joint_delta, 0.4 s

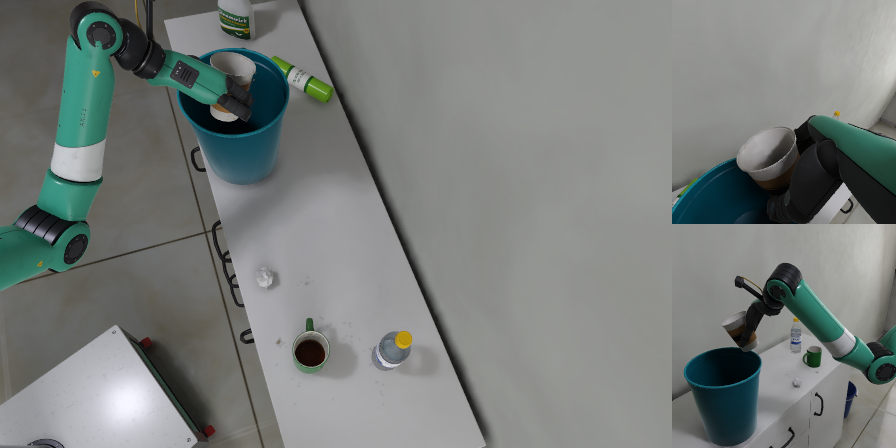R joints -25 37 101 -44 -109 80, 742 157 353, 43 13 -89, 32 -95 2, 62, tips 22 15 153, 30 99 155, 6 97 154. Camera 434 -419 1161, 33 26 -91, 75 -65 9

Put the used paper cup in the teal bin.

R491524443516505465496t500502500i500499500m500499500
